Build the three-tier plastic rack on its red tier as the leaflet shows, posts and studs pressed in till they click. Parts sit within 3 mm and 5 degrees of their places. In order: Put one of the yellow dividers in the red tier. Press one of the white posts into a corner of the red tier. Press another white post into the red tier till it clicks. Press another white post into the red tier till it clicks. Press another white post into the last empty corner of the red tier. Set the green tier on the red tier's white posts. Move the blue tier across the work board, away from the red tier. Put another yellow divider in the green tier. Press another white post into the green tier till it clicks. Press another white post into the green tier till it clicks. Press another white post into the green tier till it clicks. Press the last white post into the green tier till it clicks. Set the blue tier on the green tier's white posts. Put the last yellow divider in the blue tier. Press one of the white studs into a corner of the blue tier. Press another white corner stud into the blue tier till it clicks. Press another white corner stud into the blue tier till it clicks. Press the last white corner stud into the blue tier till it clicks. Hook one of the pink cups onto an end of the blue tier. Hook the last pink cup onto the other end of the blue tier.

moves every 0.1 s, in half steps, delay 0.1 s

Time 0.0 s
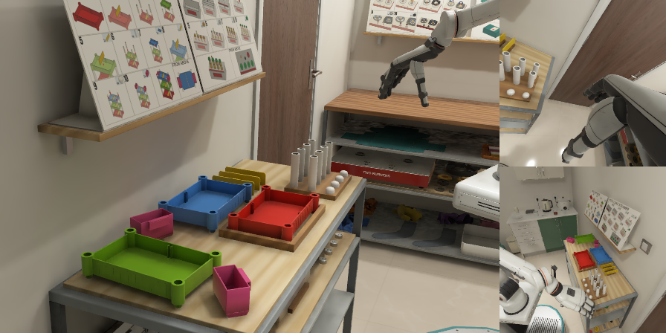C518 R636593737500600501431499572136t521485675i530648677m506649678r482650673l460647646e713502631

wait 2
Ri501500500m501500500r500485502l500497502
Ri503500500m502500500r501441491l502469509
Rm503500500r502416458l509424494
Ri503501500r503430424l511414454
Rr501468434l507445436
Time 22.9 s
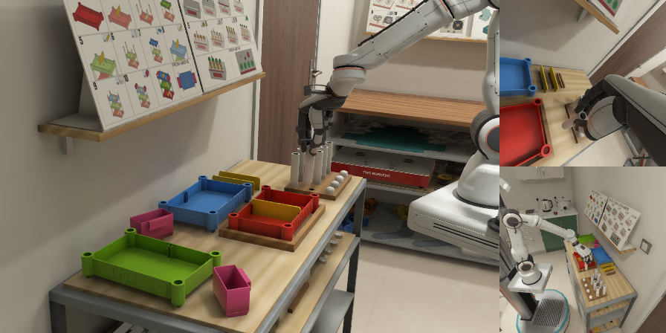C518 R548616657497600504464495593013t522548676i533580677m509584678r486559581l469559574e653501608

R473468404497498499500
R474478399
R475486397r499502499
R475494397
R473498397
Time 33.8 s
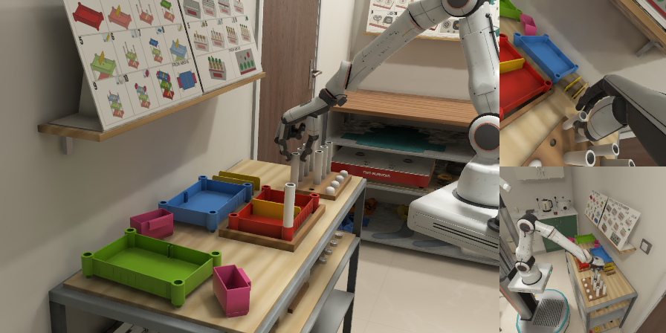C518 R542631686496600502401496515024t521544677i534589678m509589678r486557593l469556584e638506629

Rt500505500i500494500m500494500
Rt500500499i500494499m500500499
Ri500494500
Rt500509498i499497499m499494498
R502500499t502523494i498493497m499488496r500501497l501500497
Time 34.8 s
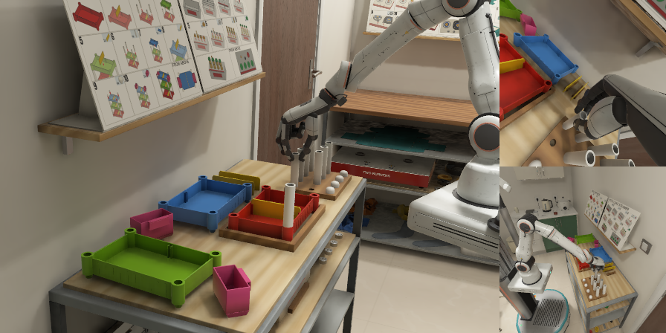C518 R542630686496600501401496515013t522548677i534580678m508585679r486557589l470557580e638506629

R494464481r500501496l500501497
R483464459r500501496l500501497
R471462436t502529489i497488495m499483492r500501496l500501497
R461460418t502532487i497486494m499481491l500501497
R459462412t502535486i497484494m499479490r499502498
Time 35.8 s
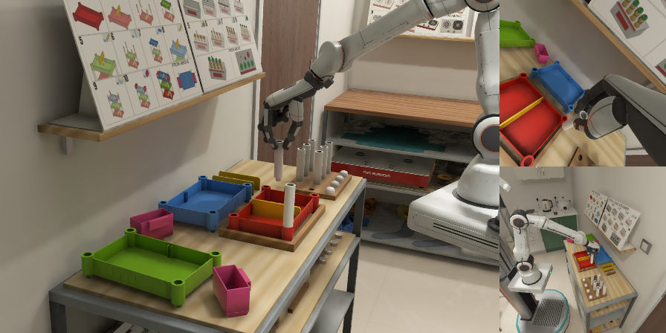C518 R525612653496600502401496514012t522549676i534579678m508585679r486560580l469559573e644502614

R449494407
R450498409
R451498407
R451500407
R450500405
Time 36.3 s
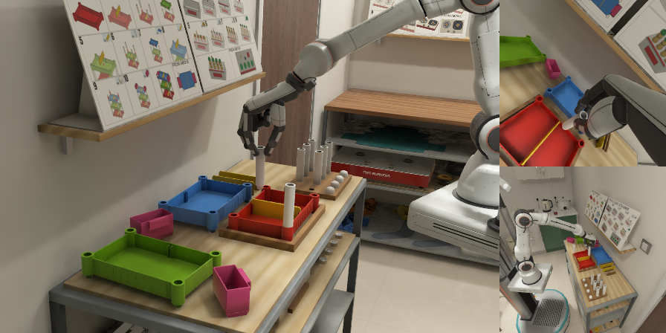C518 R510610628497600501401496514012t522549676i534579678m508585679r486561580l469559573e638504611

R455502412
R456504417
R463508430
R472510446
R486512469
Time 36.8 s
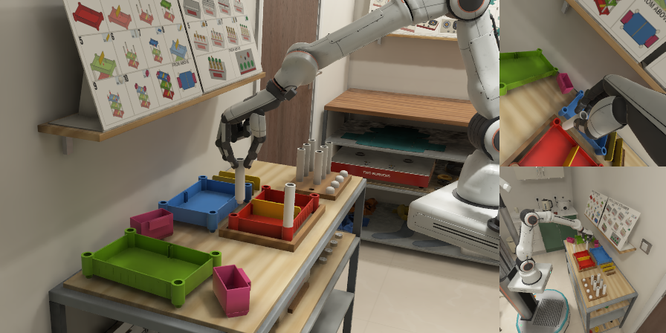C518 R496612604496600501401496514012t522549676i534579678m508585679r486561580l469559573e627507606

R496516487t501532488i497487495m500480491r499500499l500500499
R501514497t500526491i497489496m501483493
R503508501500500500500t499524492i498490496m501484493
R503498501
hold
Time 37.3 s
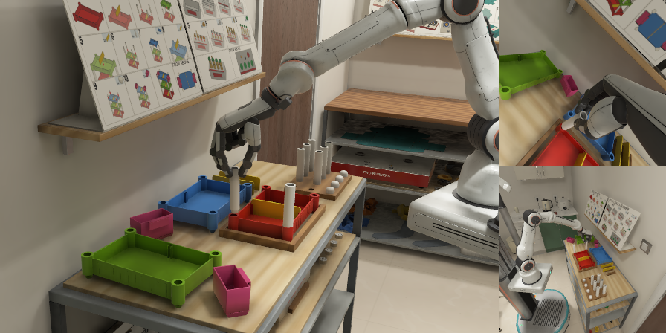C518 R494615600496600501401496514013t521548677i534579678m509586679r485561579l468559572e623509604

hold
Rt502526491i497492497
hold
hold
R503502497505500503500
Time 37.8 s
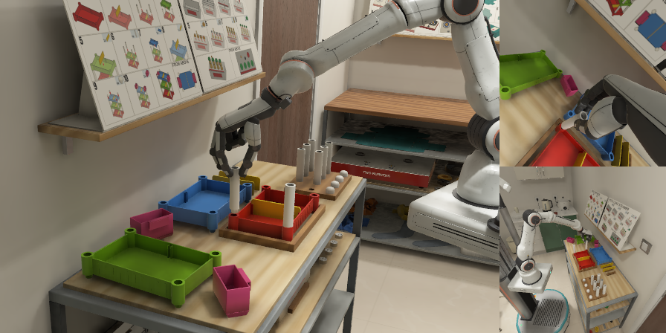C518 R494615600496600501401496514013t520548677i534578677m510586679r485561579l468559572e624509604

R504504494509500503500
R504504494t503527490i498491496m498482491
R504504499503500501500
R503510501t503526491i498491497m499483492
R503512501t502525491
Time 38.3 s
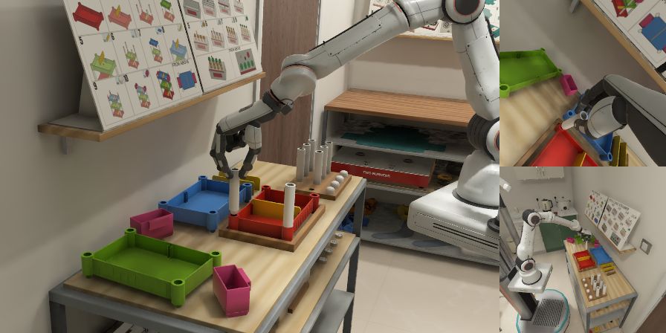C518 R494616599495600505401494514012t520548677i534579677m508586679r485561579l468559572e624509603

R503514501
R503516501
R503518501
R502516499
R504522501502500499500t502529490i497490496m499482492
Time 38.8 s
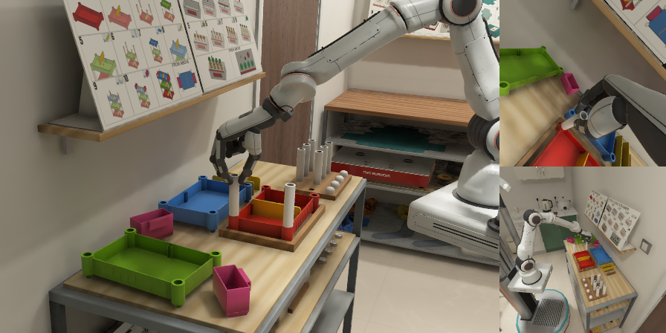C518 R494620599494600505401494514012t521548677i534579678m509586679r485561579l468559572e622510603

R504526501t503532488i497488495m499480491
Rt505536486i497486494
R505522503
R505512503
R505502503
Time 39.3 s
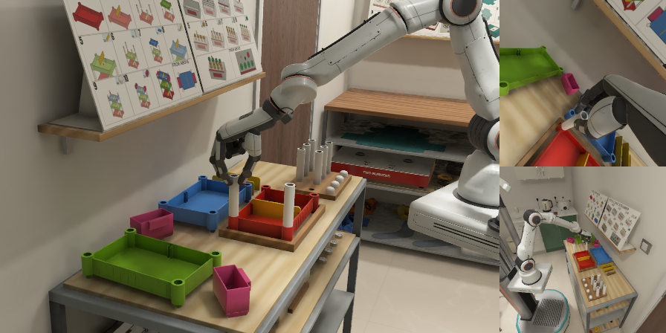C518 R494621599494600506401493514012t521548676i534578677m508585679r485561579l468559572e621510603

R505500503
hold
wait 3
R503500501t502519494i498493497m500490496
Rt499500500i500499500m500499500
R503498501t500499500i500501500m500501500
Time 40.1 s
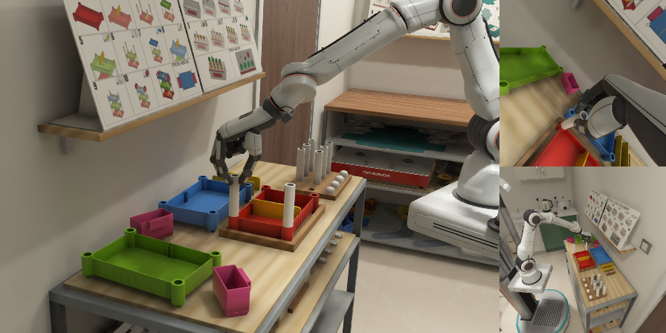C518 R494620599494600506401494514013t521548677i534579677m509586679r485561579l468559572e622510603

R502496499t500499500i500501500m500501500
R502484499t500499500i500502500m500502500
R505470503t500498500i500503500m500502500
R511458513498498501500t500492500i500512500m500507499r500498505l501498505
R522456529498496501500t500492500i500515500m500508499l501498504
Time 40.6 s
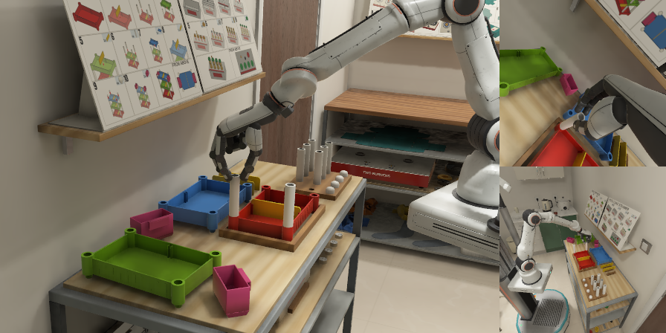C518 R494616599494600506401494513020t521545677i535583678m509589679r485561579l468559572e623509603

R541466554497492499500t500495500i499512500m500505499r500498510l501497508
R554478575497488499500i499504500m500501499r500498507l501499504
R556490583497488499500r500500505
R555496579497488499500r500500503l501500502
R554502575497488499500r500500503
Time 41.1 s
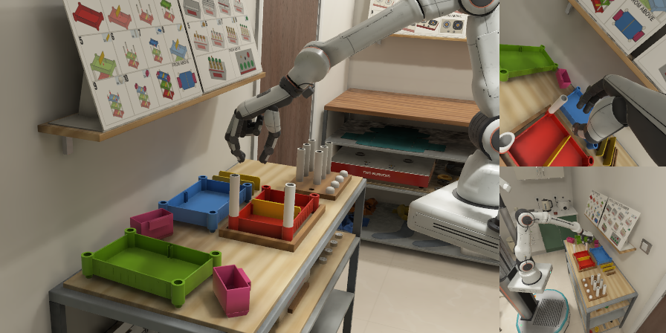C518 R507610616494600504400494504036t521538677i534595677m509595678r486558590l469556580e636504608

R554504575499488498500i500499501r500500503l500500502
R555506579499488498500r500499502l500500503
R559508586499488498500
R565508590499486498500l501500502
R565508590499486498500
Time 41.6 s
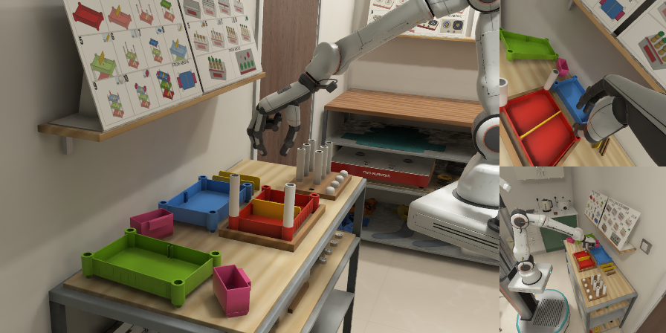C518 R522612638494600502400494493035t521538677i534594678m509595678r486557593l469556584e644502612

R565508590499486496500
R564510593499486496500
R563510591499486498500
R565510590499484498500
R565510590499484496500
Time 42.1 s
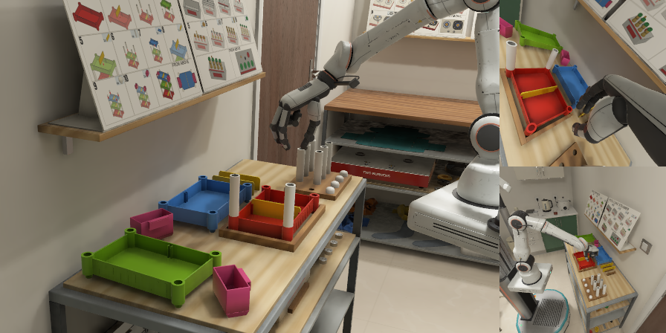C518 R539614663493600500402494479035t521538677i534594678m509595678r486557593l470556584e646502618

R564512593499486496500
R563514591501486496500
R561516583501486496500
R553516573499488496500
R542516560499492496500
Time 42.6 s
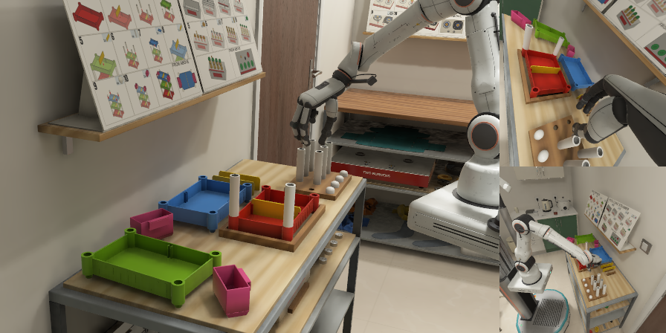C518 R556617686494600499406494466035t521538677i534594678m509595678r486557593l470556584e644505630

R530516541501494496500
R516518518
R506518504
R502510499
hold
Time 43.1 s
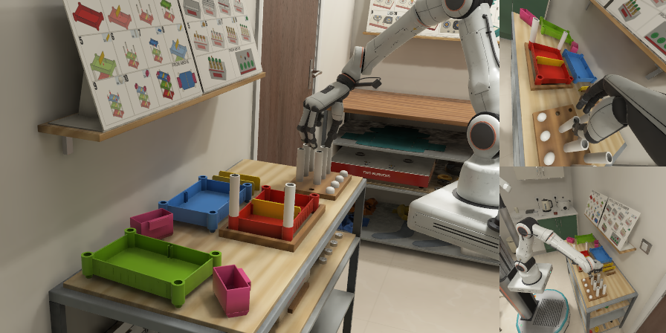C518 R561622694496600498407495463035t521538677i534594678m509595678r486557593l470556584e642508637

hold
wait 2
R502508499
R504518501502500499500
R504530501
R503534501
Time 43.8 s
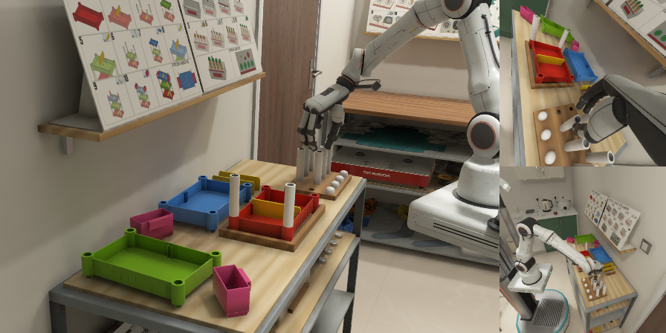C518 R562624694496600499407496463035t521538677i534594678m509595678r486557593l470556584e641509638

R502530499
R502518499
R504508499
hold
hold
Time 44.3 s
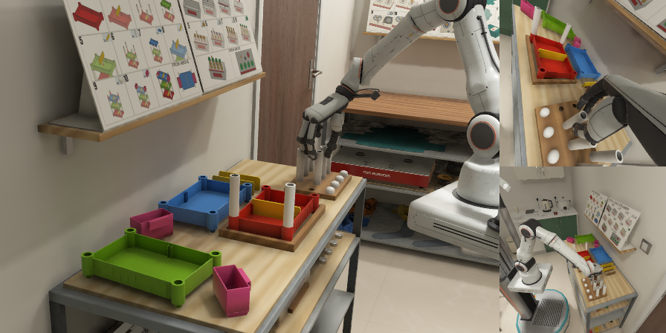C518 R562631694497600499407497463035t521538677i534594678m509595678r486557593l470556584e640510641

hold
hold
Rt501506500i500494500m500496501
hold
Rt500506500i500493500m500495500
Rt500505500i500493500m500494500
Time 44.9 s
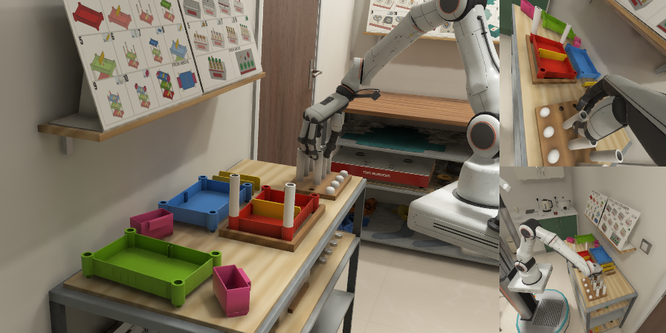C518 R562631694496600499407497463025t522543677i534589678m509592679r486557593l470556584e640510641

Rt500505500i500493500m500494500
Rt500505500i500493500m500494500
Rt500502499i500498499m500498499
Rt501515495i498493497m500493496r500500498l501500499
Rt503529490i497488495m500488494r500500496l501500496
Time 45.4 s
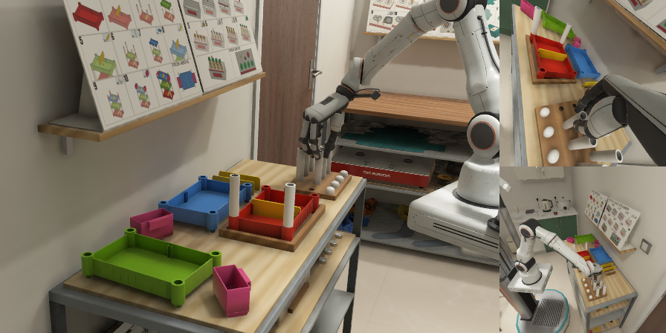C518 R562631694496600499407497463017t521546677i534582679m509586679r486557593l470556584e640510640

Rt504537485i497483493m499483492r500500496
R502490499r500500496l501501496
R502478499i497482493m499482492r500500496l501501496
R499468492i496484494r500501496
R499462477t503533487r500501496l500501497
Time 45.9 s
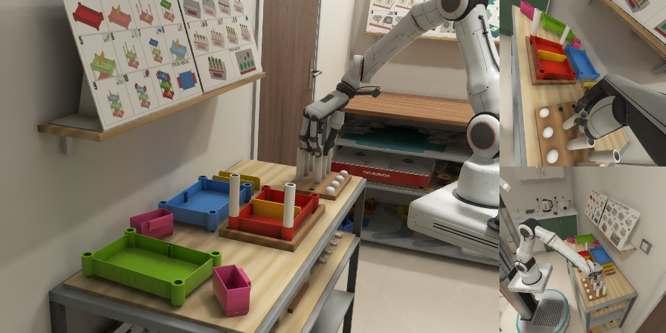C518 R562628694496600499407496463012t522550676i535580677m508586678r486557587l470557578e640510640

R495464459r500501496l500501497
R495472445
R494478437r500501497l500501497
R492478429
R489478420r499502498l500501498
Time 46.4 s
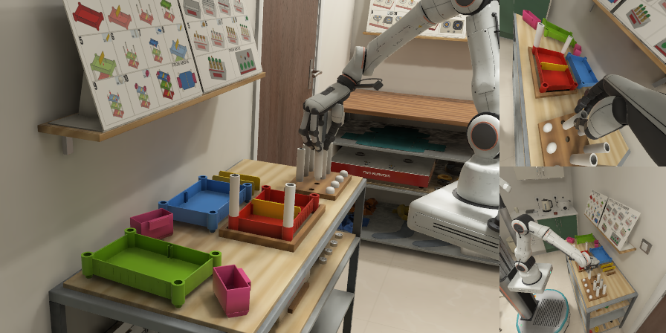C518 R560621681496600500407497463012t522550676i534580678m508586678r486558582l469559574e644505630

R485476408
R486476404
R485476402r500502499
R486480406498498501500
R489482413
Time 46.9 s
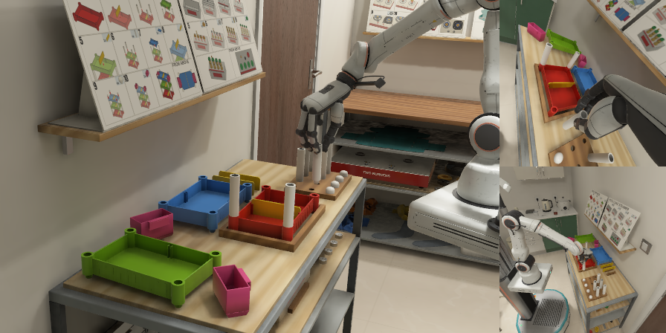C518 R555615655497600500407497463012t522550676i534580678m508586678r486560580l469559572e653501615

R491490432
R494496447
R496506468
R500512485
R501514497
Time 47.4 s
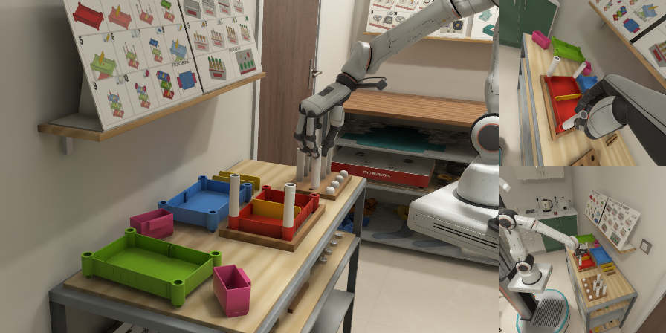C518 R552614640497600500407497463012t522550676i534580678m508586678r486561580l469559572e658500609

R503506501498500501500
hold
hold
hold
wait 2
R503504503501500504500
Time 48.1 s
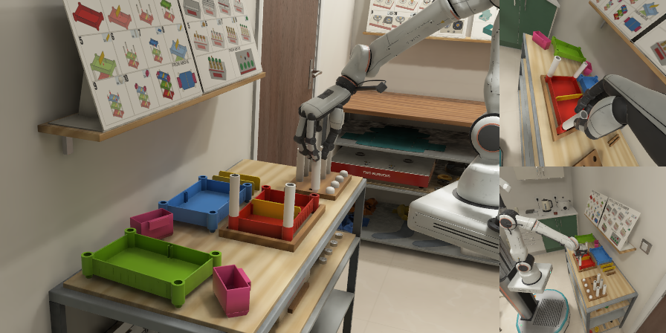C518 R552615640497600499407496463012t522550676i534580678m508586678r486561580l469559572e657500609

R506508504500500506500
R507508502
R504508501
R502508499t502533487m500481491
R502510499
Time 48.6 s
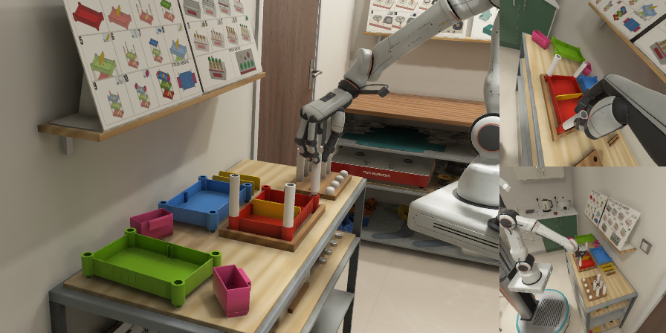C518 R553618641494600499407494463012t522550676i534580678m508586678r486561580l469559572e657500609

R502514499
R503518501
R503518501
R502518499
R502522499
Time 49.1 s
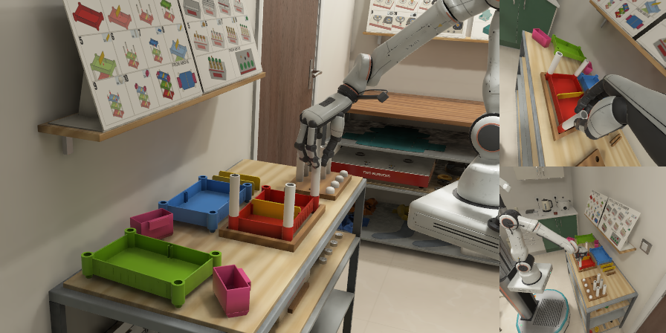C518 R553621641493600499407493463012t521550676i534580678m509587678r486561580l469559572e655500611

R504526499t504534486i496484494m499482492
hold
hold
R502512499
R502502499
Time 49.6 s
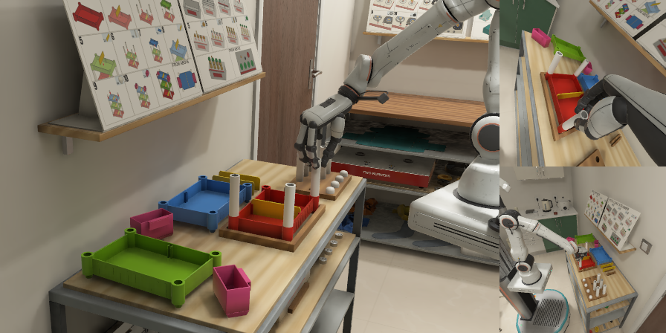C518 R553621641493600499407493463012t521549676i534580677m508586678r486561580l469559572e655500611

R502502499
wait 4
R503502501t502518494i498492497m500491496
R503500501t500501500i500499500m500499500
Rt500499500i500501500m500501500
R502498499t500499500i500501500m500501500
R502488499t500498500i500502500m500502500
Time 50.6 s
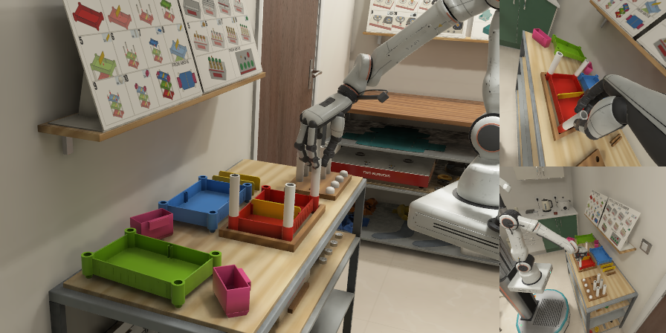C518 R553621641494600499408494463015t521548677i535581678m508588678r486561580l469559572e655500611

R503476501t500498500i500503500m500502500
R501462510500502500500t500492499i500512499m500508499r500499502l501498504
R499456523500504500500t500492500i500514499r500497509l500498504
R496466552500506500500i499512500m500505500r500499507l501498508
R494484578499510498500i499503501m500499501r500499504l501498506
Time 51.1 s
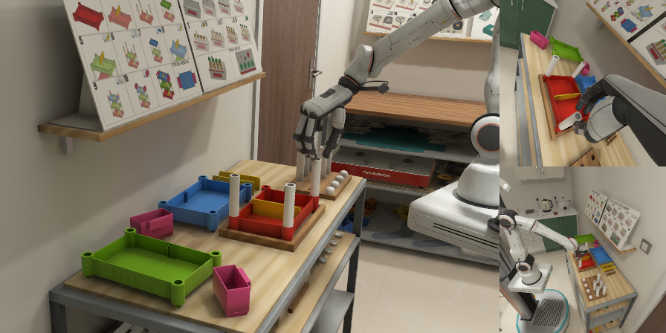C518 R553614643493600499407494464032t521541676i535592677m508596678r486559583l469557575e658500609

R491498595499512498500m500498500r500500503l500500504
R490508600499512498500i500497500l500500502
R490512600501514497500r500500503l500500503
R492512597502514499500r500500503
R492512599502512499500r500500503
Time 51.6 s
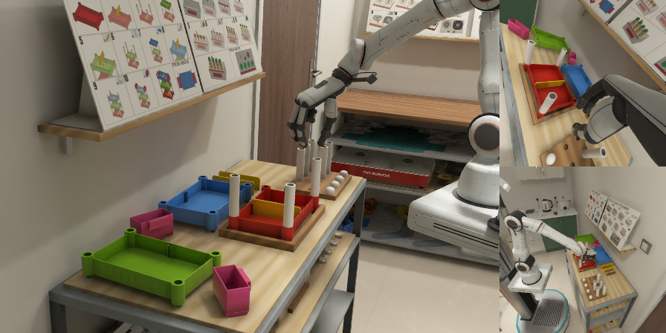C518 R551613668495600498404495474035t521538677i534595678m508595678r486558590l469556582e649502619

R492512599502512499500r500499502l501500501
R492514591502512499500r500499502
R492516580504512501500
R493516563504510501500
R497516543503506501500
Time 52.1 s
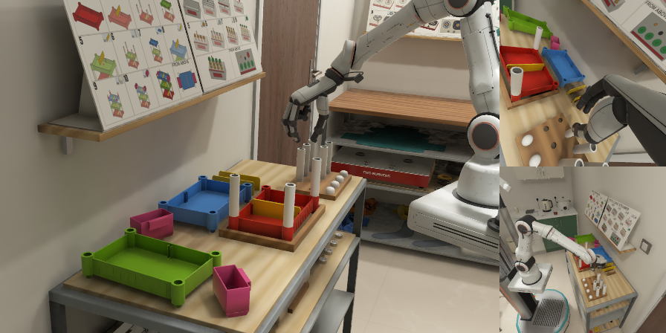C518 R549617694496600499401496485035t521538677i534595678m508595678r486557594l470556584e640507633

R499518521
R502518506
R502508499
hold
hold
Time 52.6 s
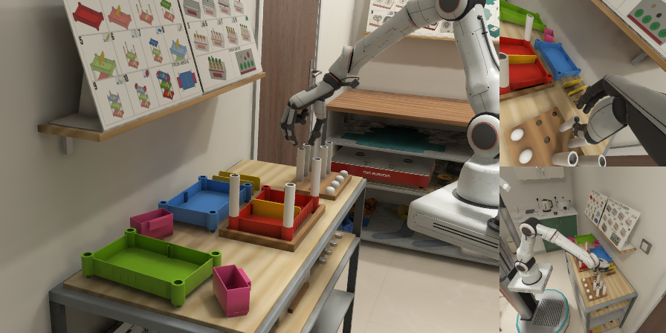C518 R548622700496600499401496488035t521538677i534595678m508595678r486557594l470556584e638509638

hold
hold
R502508499502502499500
R502520499
R504530499
R504534499
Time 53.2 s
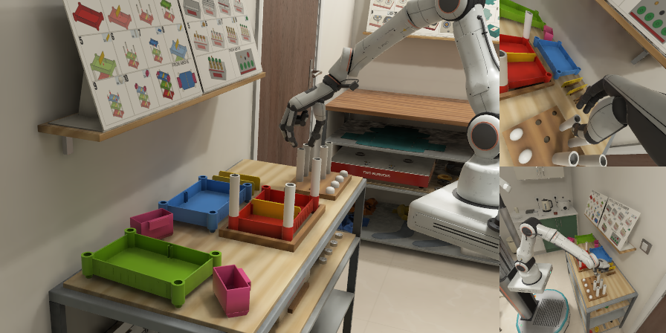C518 R548624700496600500401496489035t521538677i534595678m508595678r486557594l470556584e637510638

R502528499
R502518499
hold
hold
R502498499
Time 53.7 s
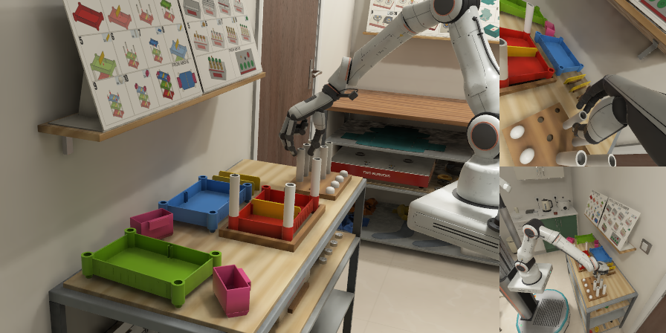C518 R548631700496600500401496489035t521538677i534595678m508595678r486557594l470556584e636511641

hold
hold
Rt500505500i500496500m500495500
hold
Ri500496500
Rt500504500i500495500m500495500
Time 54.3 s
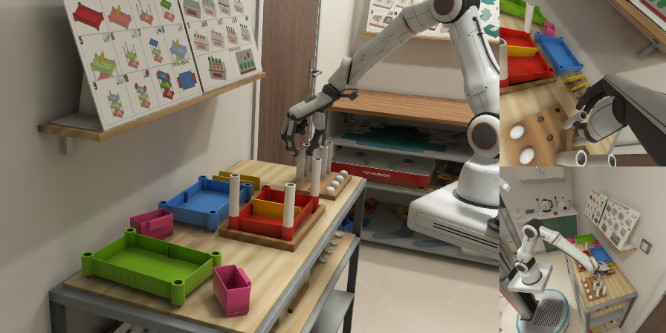C518 R548631700496600500401496489027t521542677i534591678m508590678r486557594l470556584e636511641

Rt500504500
Rt500504500i500495500m501495500
Rt500501500i500495500m501500500
Rt500499500i500495500
Ri500495500
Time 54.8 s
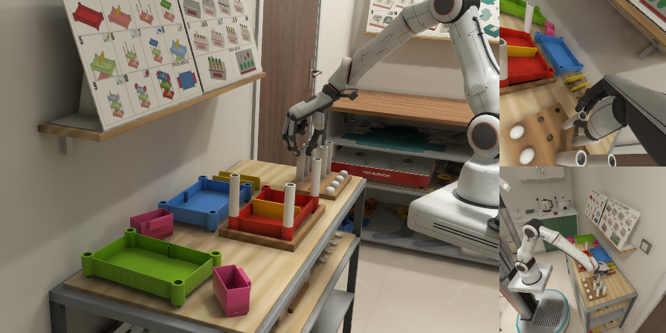C518 R548631700496600500401496489019t521545677i534584678m509587678r486557594l470556584e636511641

Rt501507498i499498499m499496498
Rt502519495i498494498m499491497r500500496l500500497
Rt502519495l501500496
R502490499t502519494i499492497m500491497r500500496
R502476499t502521493i498489496m500488495r500500496l501501496
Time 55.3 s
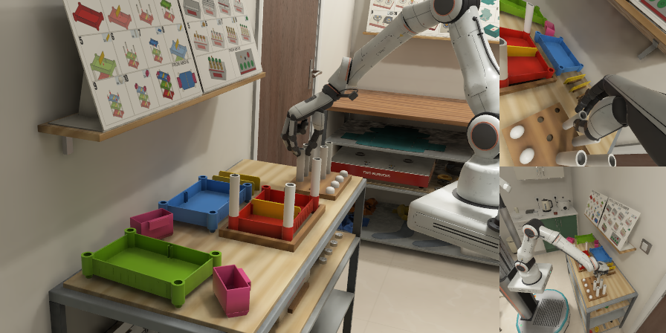C518 R548631700496600500401496489015t522548676i533583678m509586678r486557590l470556581e636511641

R497464490t502523492r500500496
R486458475m499487494r500501496l501501497
R473462454r500501496l500501497
R460468433t502524492i498488496r499501496l500501497
R451474421t502528490i498487495m499485494r499501496l500501497
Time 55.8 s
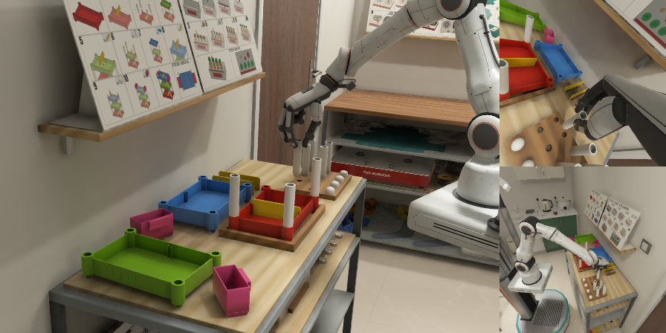C518 R543622693496600500401496489014t522548676i533582678m509586678r486558584l470558576e638509635

R447472414t502531488i497485494m499484493r499501497l500501497
R444472411t503533487i497485494m499483492r500502498l500501498
R444472411r500502498
R447476414
R451478419
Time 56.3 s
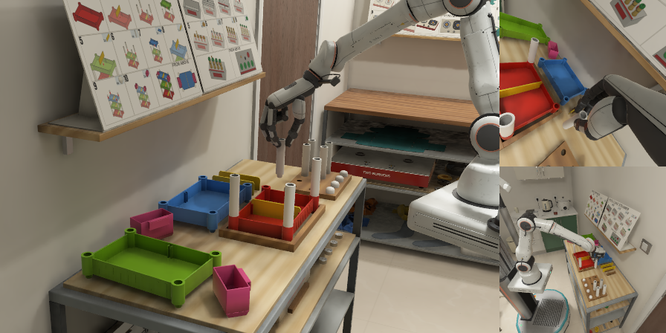C518 R527615669497600501401497489013t521549676i534581677m508586678r486560580l469559573e637506625

R457486432
R469494451
R481504468
R493512485t503529489i497487495m500484493r499502499l500500499
R501512497t502523492i497490496m500487494
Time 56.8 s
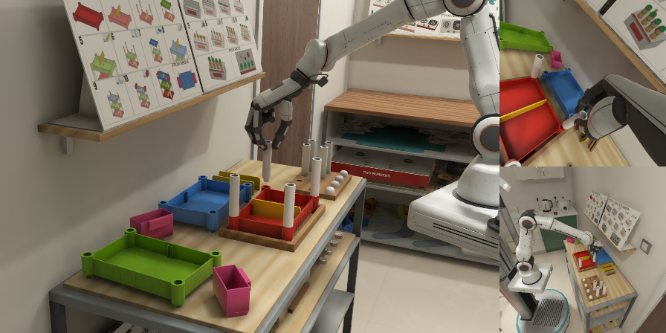C518 R518614655496600501401497489013t521549676i534581677m508586678r486560580l469559573e635506621

Rt502522493m500487495
R504500501
hold
hold
hold
R504500499502500499500
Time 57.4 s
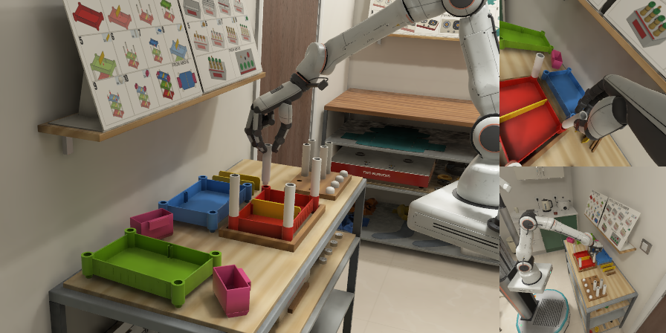C518 R518615655496600500401496489014t521548676i533581677m509586678r485562579l468559572e634506621

R504504499
R504506499502500499500
R502506499
R502506499
R503510501t502523492i498491497
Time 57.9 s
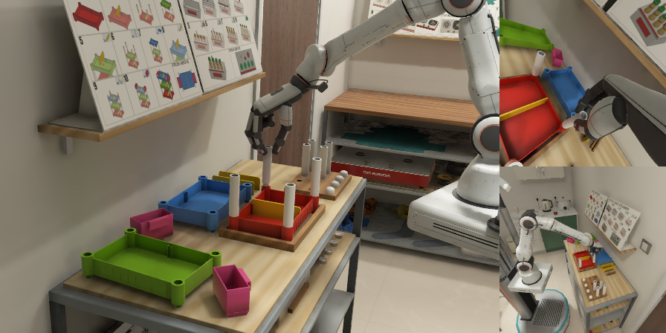C518 R518617655497600502401497489014t521548676i533581677m509586678r485562579l468559572e634506621

R503514501
R504520501t502525492i498490497m500487494
R506528498t503528490i498488496m499485493
R506534498t504532488i498486495m499484493
R506540498t505533487i497486494
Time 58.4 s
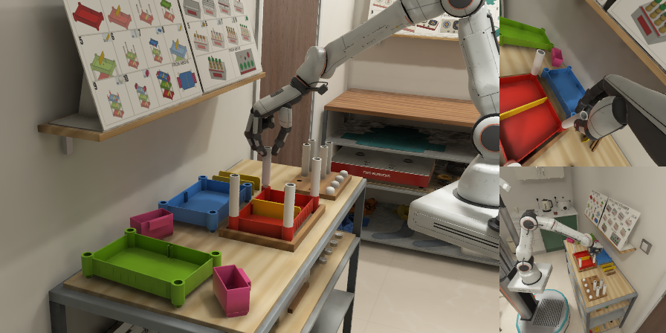C518 R518618655495600502401496489014t520548676i533581677m509586677r485562579l468559572e633506621

R503544497
Rm500483493
R503524497
R506500498t499525490m500480492
R504478501t501518493i499491498m500496499
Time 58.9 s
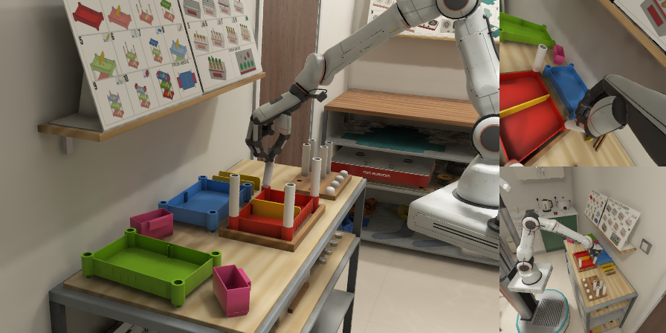C518 R518624655497600502401497489000t523561672i532575675m508573672r485562579l468559572e631507622

R503480501500500500500t502521491i499489497m500496499
R502492499t498493504i502504503m501506506r501495515l502496513
Rt498494504i501501502m501504505
Rt498495504i501499502m500502504r500497512
Rt499501501i500496500m500497501l500500503
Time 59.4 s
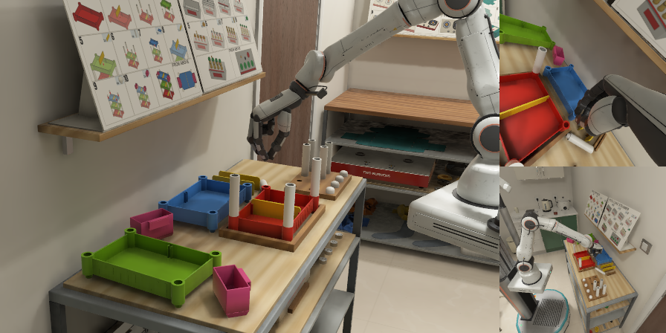C518 R518621655497600502401497489000t522558675i533577678m509576677r486557591l470555582e632507622

Rt501509497i499496498m500496498r500501499l500500499
Rt503523491i497489495m499489494r500500496l500501497
Rt503522491i498491496r500500497l501500497
Rt501506497i500501499m500501498r500500499l501500499
Rt500486501i500510500m500513501r500500502l500500502
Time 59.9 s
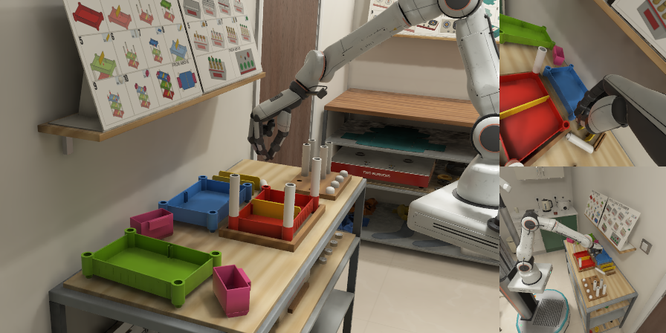C518 R518621655497600502401497489000t521562675i533573677m508573676r486557591l470556582e632507622

Rt500476502i501516501m500517501r500500503
Ri500514501m500518502l500500502
Ri500512501
hold
hold
